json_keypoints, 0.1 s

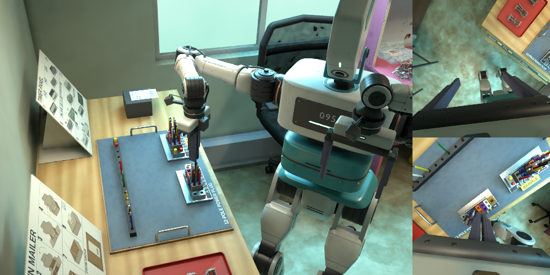R 269 -375 134, 0 0 -100, -100 -2 0, 5. L 350 130 314, 0 0 -100, 0 -100 0, 128. Base. Camera 1253 233 1035, -71 -40 -58, -51 86 2
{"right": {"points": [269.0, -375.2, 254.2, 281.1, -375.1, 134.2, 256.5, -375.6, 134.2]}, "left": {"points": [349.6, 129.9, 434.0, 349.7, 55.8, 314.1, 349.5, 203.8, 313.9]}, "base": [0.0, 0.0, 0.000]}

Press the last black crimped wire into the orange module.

{"right": {"points": [268.6, -375.1, 243.2, 278.7, -375.2, 123.2, 258.7, -375.5, 123.2]}, "base": [-0.3, 0.0, 0.000]}
